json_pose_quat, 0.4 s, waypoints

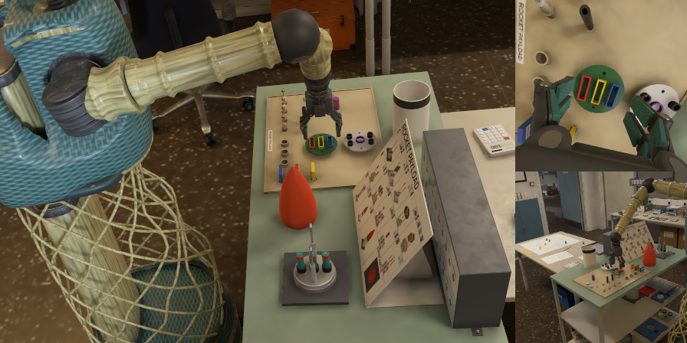R 683 74 74, 0 -1 -100, 99 -17 0, 90. Base. Camera 419 -1479 1349, 2 74 -67, 98 -14 -13
{"arm": {"position": [0.683, 0.074, 0.074], "rotation": [0.004, 0.764, 0.645, -0.002], "gripper": 0.090}, "base": [0.000, 0.000, 0.000]}

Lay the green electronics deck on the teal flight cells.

{"arm": {"position": [0.679, 0.074, 0.039]}}
